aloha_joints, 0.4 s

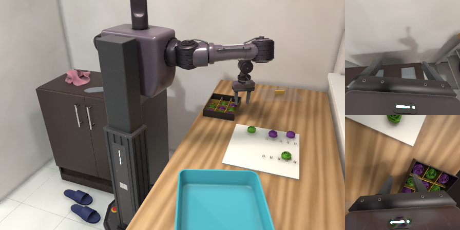R joints 99 64 -115 98 -72 1 88, 462 -355 99, 0 0 -100, -59 81 0, 54. L joints 11 -1 7 119 39 -80 -49, 570 344 233, 73 18 -66, 8 -98 -18, 110. Torso joints 734. Base. Camera -956 -776 809, 75 46 -48, 51 -86 -2
[0.199, -0.009, 0.116, 2.085, 0.680, -1.388, -0.852, 1.00, 1.725, 1.113, -2.003, 1.718, -1.265, 0.018, 1.532, 0.49, 0.734, 0.000, 0.000, 0.000]

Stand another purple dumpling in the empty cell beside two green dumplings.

[0.202, -0.010, 0.118, 2.083, 0.679, -1.388, -0.853, 1.00, 1.757, 1.432, -2.014, 1.721, -1.312, -0.015, 1.055, 0.49, 0.734, 0.000, 0.000, 0.000]
